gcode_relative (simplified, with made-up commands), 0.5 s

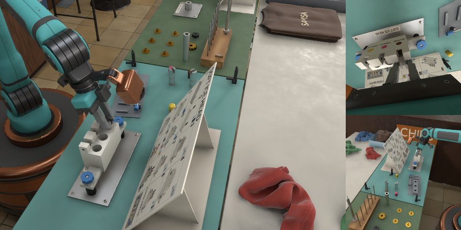R 666 -241 941, 31 4 -95, -10 99 0, 23. Camera 1051 -753 1572, -25 67 -70, 93 36 0

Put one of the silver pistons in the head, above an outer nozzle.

G91 G1 X0.0 Y0.2 Z-2.3 A0.0 B0.0 C0.0 S32.9
